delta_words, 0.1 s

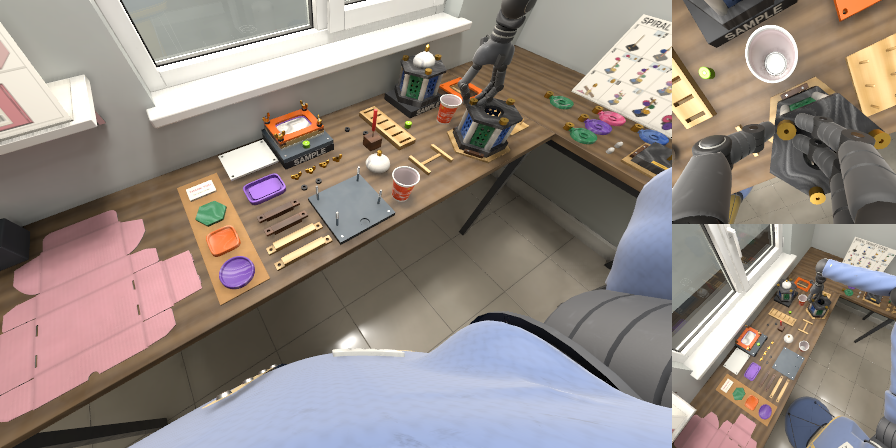R 472 494 853, 0 100 0, 100 0 6, 24, tips 0 -23 177, 15 24 178, -15 23 178. Base. Camera 649, 0 83 56, 100 0 0

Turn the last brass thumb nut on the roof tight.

R right 0 cw 1 close 10t500506500i500495500m500494500 B500500500
